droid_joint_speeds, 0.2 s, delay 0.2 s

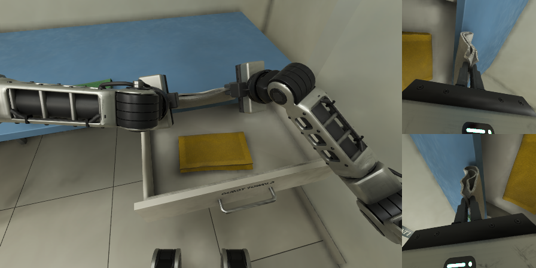R joints 32 26 -35 114 27 -70 -62, 532 -80 895, 71 38 -59, -59 -14 -79, 8. L joints 79 37 -98 123 21 -81 12, 492 91 895, 80 -4 -59, 59 13 79, 7. Torso joints 356. Base. Head 0 52. Camera 115 0 1222, 62 0 -79, 0 -100 0

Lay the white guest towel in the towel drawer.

[0.04, 0.06, 0.05, 0.18, 0.08, -0.37, 0.16, 0.96, 0.07, -0.10, 0.11, 0.00, 0.37, -0.09, -0.08, 0.95, 0.000, 0.000, 0.000, 0.00, 0.00, 0.00]
